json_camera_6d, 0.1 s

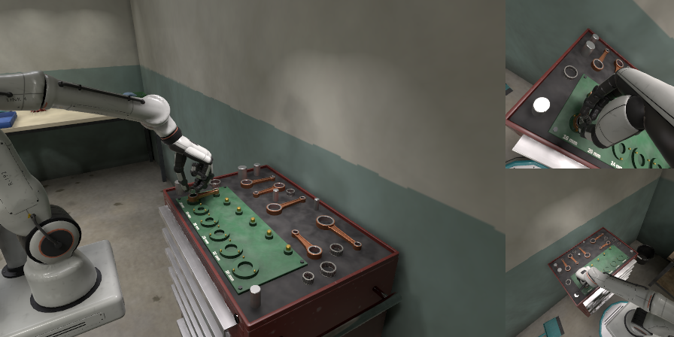R -207 60 1067, -12 93 35, 87 -8 49, 15, tips 22 48 176, 34 83 178, 9 84 178, -15 61 80, -31 60 73. Base. Camera 562, -1 -91 -41
{"arm": {"position": [-0.207, 0.060, 1.067], "rotation": [-0.487, -0.362, 0.795, 0.866, -0.080, 0.494], "gripper": 0.015, "thumb": [0.022, 0.048, 0.176], "index": [0.034, 0.083, 0.178], "middle": [0.009, 0.084, 0.178], "ring": [-0.015, 0.061, 0.080], "little": [-0.031, 0.060, 0.073]}, "base": [0.000, 0.000, 0.000]}

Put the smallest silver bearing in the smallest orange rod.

{"arm": {"position": [-0.206, 0.061, 1.066], "rotation": [-0.487, -0.362, 0.795, 0.866, -0.080, 0.494], "gripper": 0.001, "thumb": [0.023, 0.059, 0.173], "index": [0.033, 0.078, 0.176], "middle": [0.009, 0.079, 0.176], "ring": [-0.015, 0.061, 0.079], "little": [-0.031, 0.059, 0.073]}, "base": [0.000, 0.000, -0.001]}
